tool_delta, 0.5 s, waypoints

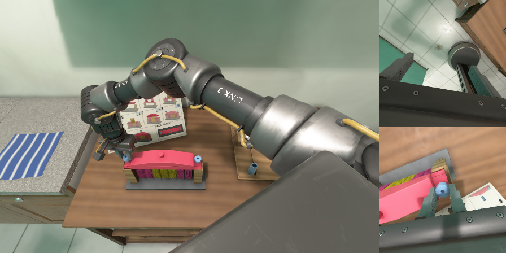R -250 615 366, 0 100 0, -99 0 12, 25. L -595 332 7, 0 100 0, 87 0 50, 110. Base. Head -30 50. Camera 810, 0 77 64, 100 0 0

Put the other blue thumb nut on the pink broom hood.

R500500505500500502475 L500500500 B500500500
